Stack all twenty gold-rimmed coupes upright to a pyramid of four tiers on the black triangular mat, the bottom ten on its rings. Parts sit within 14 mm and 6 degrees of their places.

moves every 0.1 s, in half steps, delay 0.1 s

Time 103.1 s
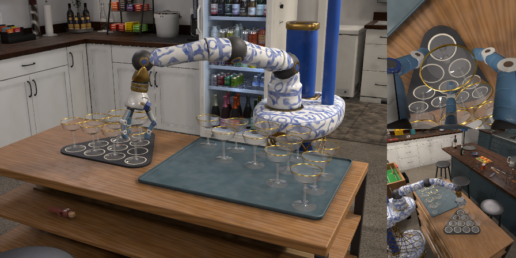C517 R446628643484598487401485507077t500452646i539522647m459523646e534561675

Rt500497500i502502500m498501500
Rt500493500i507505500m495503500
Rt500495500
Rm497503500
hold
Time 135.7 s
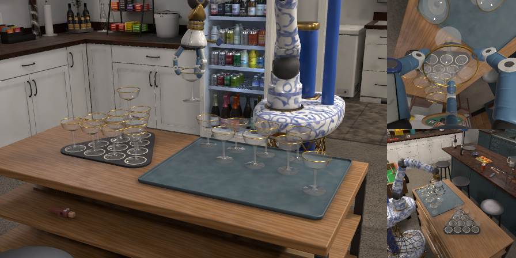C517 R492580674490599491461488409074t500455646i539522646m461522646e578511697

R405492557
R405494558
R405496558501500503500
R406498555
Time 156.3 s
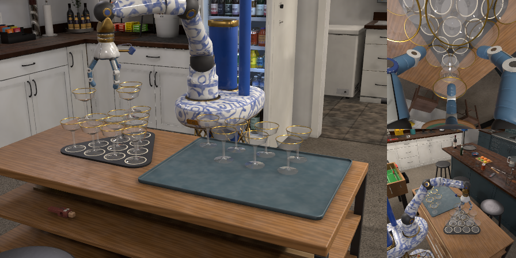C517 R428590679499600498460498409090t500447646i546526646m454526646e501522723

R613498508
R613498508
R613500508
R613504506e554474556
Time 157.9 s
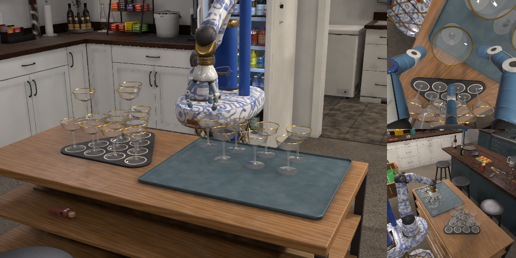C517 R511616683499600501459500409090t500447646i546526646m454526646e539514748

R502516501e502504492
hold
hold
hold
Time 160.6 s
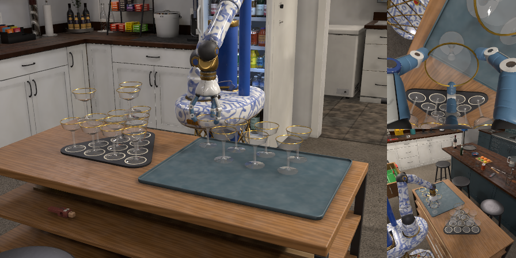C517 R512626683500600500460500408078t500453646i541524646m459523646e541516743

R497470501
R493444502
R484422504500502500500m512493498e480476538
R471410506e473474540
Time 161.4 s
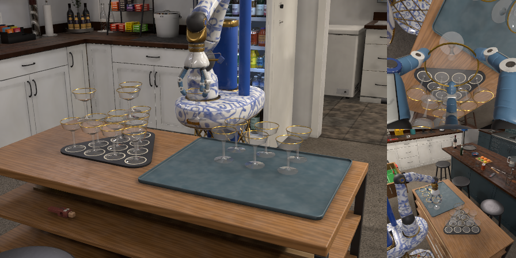C517 R498597685500600499458499409077t500454646i540524646m460523646e528507756

R419428513502502501500
R417430510502502501500
R415430509
R414432507502502501500
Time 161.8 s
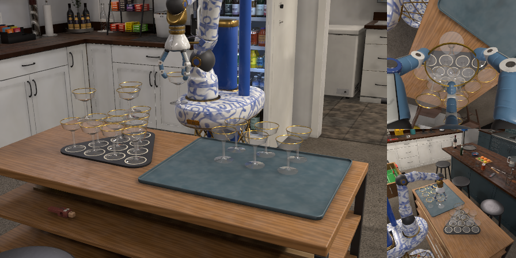C517 R481582687500600500457500410077t500454646i540524646m460523646e520506757

R415434505
R413436503500504500500
R413438503
R409444503501502503500e478520437
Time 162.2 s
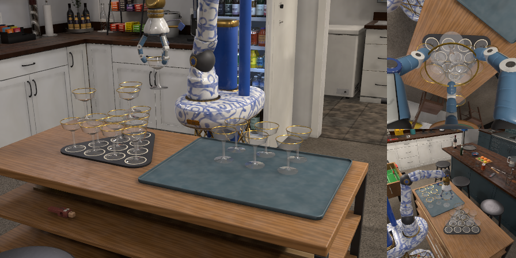C517 R462567688501600500456500410077t500454646i540524646m460523646e516508749

R405450502501502503500e467524431
R401464503e449528434
R396480506i488491498e437532441
R396496506499502502500
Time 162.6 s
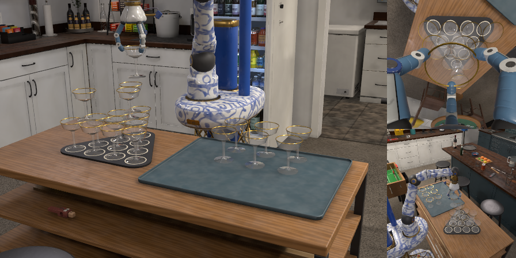C517 R441560689501600500455500411077t500454646i541523646m460523646e505514734

R398512504
R413528503499502502500
R436540503
R462556501499502502500
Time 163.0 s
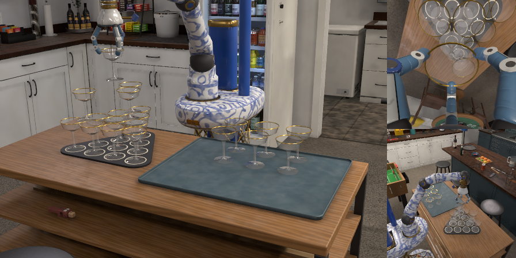C517 R422565689501600500454501411077t500454646i541523646m460523646e492521727

R479578500
R490592499499502502500e514510481
R496592499e517512480
R500578500e514510483
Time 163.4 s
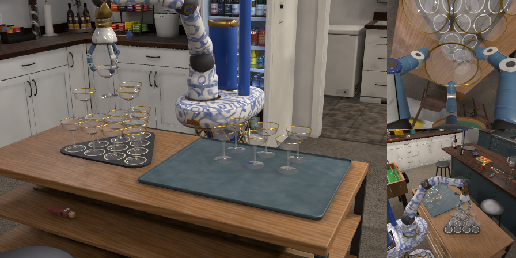C517 R419584689500600500453500412077t500454646i541523646m460523646e493523723

R500558500m511492498
R500534500
R502514501500502500500
hold
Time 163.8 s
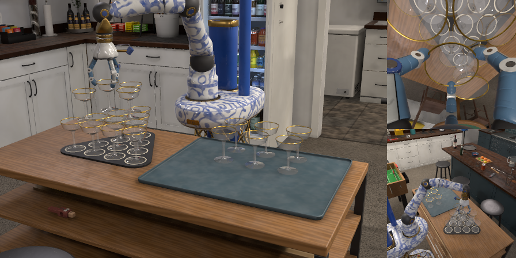C517 R419592689500600500452500412077t500454647i541523646m460523646e494524722

hold
hold
R500500500
R500504500
R499510502
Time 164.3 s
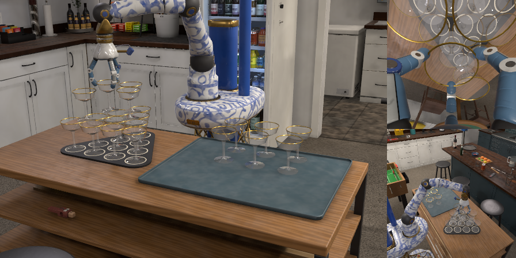C517 R419593689500600500452500412077t500454647i541523646m460523646e494525722

R497510501
R500510500
R500510500
R500510500
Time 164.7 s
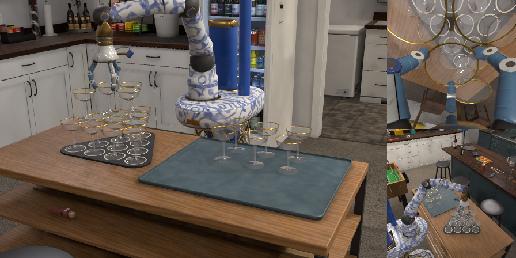C517 R419595689500600500452500412077t500454647i541523646m460523646e494525721

R500508500
R500508500
hold
hold
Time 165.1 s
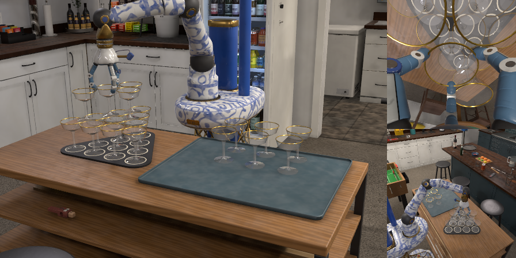C517 R419597689500600500452500412077t500454647i541523646m460523646e493525721

hold
R500500500t500505499i494496499m505496499
Rt500501500i500500501m500500501
Rt500499500i501500500m499501500
Rt500499500i501501500m499501500
Rt500498500i502501500m498501500
Rt500497500i502501500m498501500
Rt500495500i504502500m496502500
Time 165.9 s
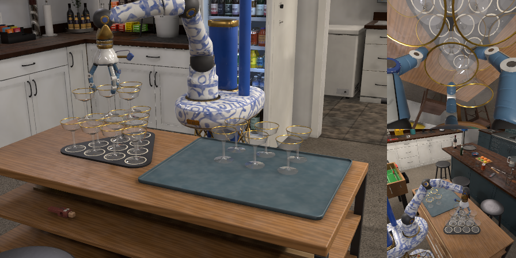C517 R419597689500600500452500412083t500450647i543525647m457524647e493525721

Rt500497500i503502500
hold
Rm499501500
R501490503
R501474503
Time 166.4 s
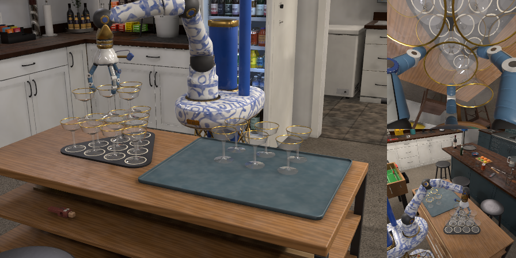C517 R419597689500600500452500412090t500447647i546526647m455526647e494525721

R507466498
R518472495
R540484493
R562492488498500499500e552480516
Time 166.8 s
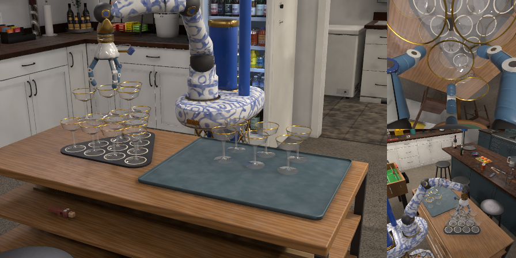C517 R422591689500600500452500412090t500447647i546526647m454526647e497522723

R583496484e565476520
R598498480499500502500e570474530
R605500480499500502500e570474538
R607500479498500499500e563478540
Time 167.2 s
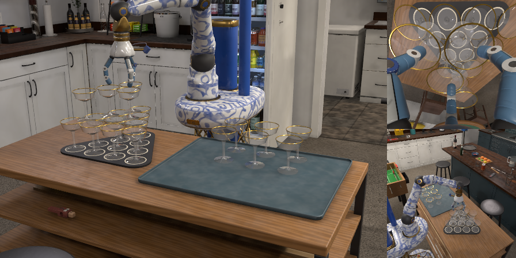C517 R440591685499600499452498412090t500447647i546526647m454526647e512517730

R607500479e557480539
R607500479e553484539
R607500479500500500500e549488538
R605502478498500499500e545492537
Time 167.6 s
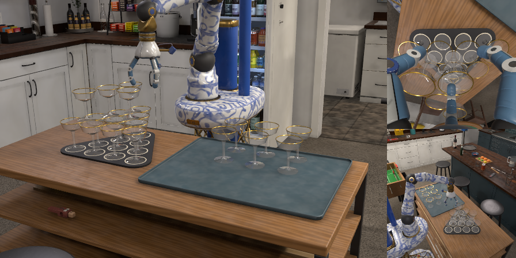C517 R464591681498600498452497412090t500447647i546526647m454526647e524513739

R605502478e542494534
R607502479498498499500e541498529
R607504479
R609508479498500499500
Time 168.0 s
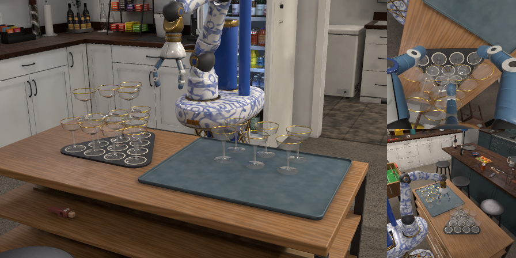C517 R487591676497600497452496412090t500447647i546526647m454526647e533512746

R606510481
R606514482498500499500
R603522484e545516510
R603532486e548520507
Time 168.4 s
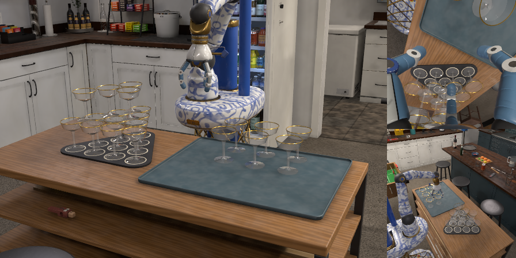C517 R510594672497600496452495412090t500447647i546526647m454526647e542515749

R598542488498500499500e547522504
R591552490e546524502
R580564493498498499500e543526497
R562572494e536528492
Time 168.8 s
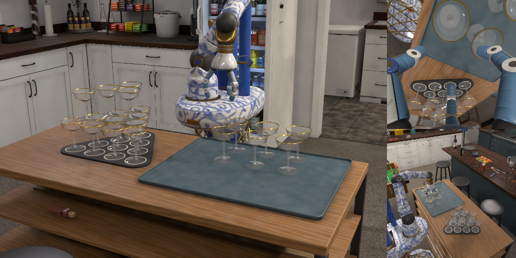C517 R530604670496600495452494413090t500447647i546526647m454526647e553520749

R539568497496500499500e528524490
R519554500
R506534500
R502516501
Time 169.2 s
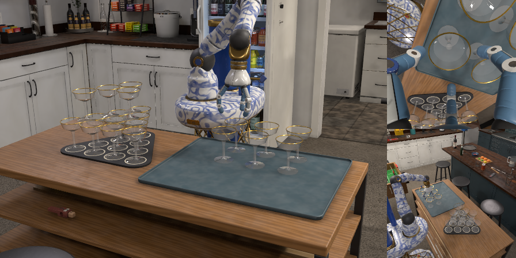C517 R538617669496600494452493413090t500447647i546526647m454526647e557525747

R500502500
hold
hold
R498516499t500497500i502502500m497502500
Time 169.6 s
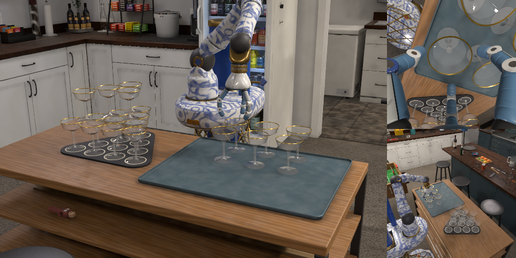C517 R538619669497600494452493413090t500447647i546526647m454526647e557524747

R497532501
R498534499
R498528499
R498520499i501500500
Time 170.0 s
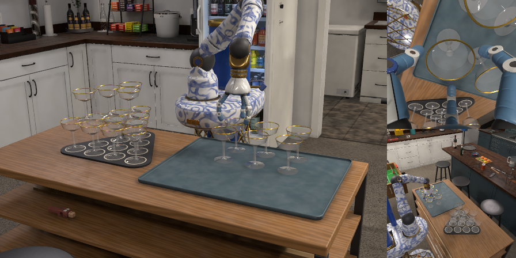C517 R538624669496600494452493413095t500445647i548528647m452528647e558527744

R500512500
hold
hold
hold
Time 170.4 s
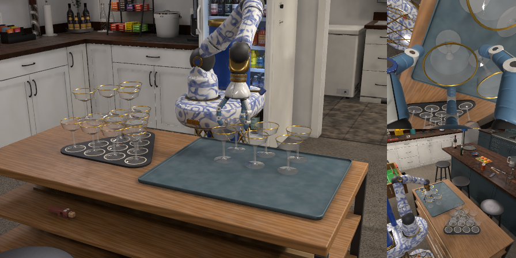C517 R538627669497600494452493413096t500444647i548528647m452528647e558527744

Rt500505500i495497500m505497500
Rt500511500i491495500m510494500
Rt500511500i490494500m510494500
Rt500501500i499499500m501499500
Rt500501499i496498499m504498499
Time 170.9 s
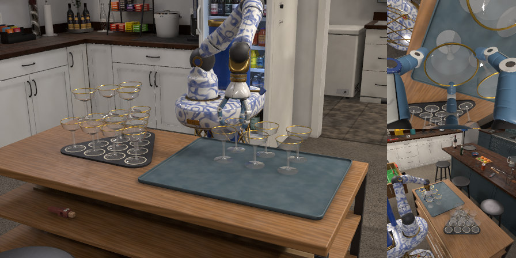C517 R538627669497600494452493413080t500452647i542524647m458524647e558527744

Rt500507499i491495499m510494499
Rt500510499i487493498m513492498
Ri488493498m512493498
R500488500t500509499
R500468500
R490448499e489486515
